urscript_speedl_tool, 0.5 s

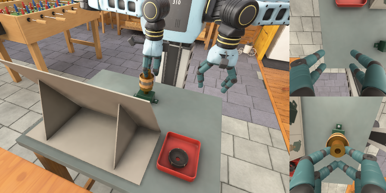R 37 318 545, 0 100 1, 22 -1 97, 23, tips 18 -20 130, 19 20 131, -19 5 126, -19 -5 126. L 241 305 456, 0 100 0, -93 0 37, 56, tips 19 36 131, 19 -37 131, -19 -36 131, -19 37 131. Base. Camera 458, 2 63 78, 100 -3 0

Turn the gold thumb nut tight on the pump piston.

speedl(in_tool([0.005, -0.020, -0.002, -0.01, 0.00, 1.05]), a=5) # right
rq_move(235) # right
set_thumb([0.000, 0.000, 0.000]) # right
set_index([-0.002, -0.002, -0.002]) # right
set_middle([0.000, 0.000, 0.000]) # right
set_ring([0.000, 0.000, 0.000]) # right
speedl(in_tool([0.000, 0.000, 0.000, 0.00, 0.00, 0.00]), a=5) # left
rq_move(125) # left
set_thumb([0.000, 0.000, 0.000]) # left
set_index([0.000, 0.000, 0.000]) # left
set_middle([0.000, 0.000, 0.000]) # left
set_ring([0.000, 0.000, 0.000]) # left
set_base([0.000, 0.000, 0.000])
